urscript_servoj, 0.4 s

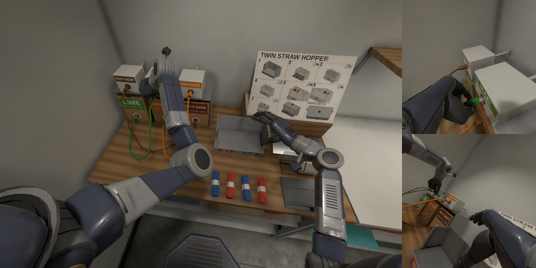R joints 62 22 -51 93 90 -57 -61, 544 -164 205, 48 57 -67, 53 42 74, 96, tips 15 -12 123, 21 106 124, 4 106 125, -13 107 122, -28 104 102. L joints -29 65 52 69 -75 -73 75, 667 298 252, 48 0 -88, -1 -100 0, 3, tips 15 -35 123, 16 -60 125, 7 -45 62, -10 -43 56, -22 -42 51. Torso joints 669. Base. Camera 109 10 675, 63 9 -77, 14 -99 0
servoj([1.0811, 0.3811, -0.8842, 1.6186, 1.5784, -1.0011, -1.0704]) # right
rq_move(0) # right
set_thumb([0.015, -0.012, 0.123]) # right
set_index([0.021, 0.106, 0.124]) # right
set_middle([0.004, 0.106, 0.125]) # right
set_ring([-0.013, 0.107, 0.122]) # right
set_little([-0.028, 0.104, 0.102]) # right
servoj([-0.5126, 1.1392, 0.9017, 1.2041, -1.3096, -1.2826, 1.3134]) # left
rq_move(247) # left
set_thumb([0.015, -0.035, 0.123]) # left
set_index([0.016, -0.060, 0.125]) # left
set_middle([0.007, -0.045, 0.062]) # left
set_ring([-0.010, -0.043, 0.056]) # left
set_little([-0.022, -0.042, 0.051]) # left
set_torso([0.669])
set_base([0.000, 0.000, 0.0000])

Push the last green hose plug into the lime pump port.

servoj([1.0785, 0.3838, -0.8839, 1.6148, 1.5799, -0.9992, -1.0712]) # right
servoj([-0.5099, 1.1412, 0.8993, 1.1894, -1.3115, -1.2801, 1.3259]) # left
rq_move(255) # left
set_thumb([0.022, -0.071, 0.104]) # left
set_index([0.023, -0.025, 0.105]) # left
set_middle([0.007, -0.045, 0.063]) # left
set_ring([-0.010, -0.043, 0.055]) # left
set_little([-0.021, -0.041, 0.052]) # left
set_base([0.000, 0.000, -0.0001])
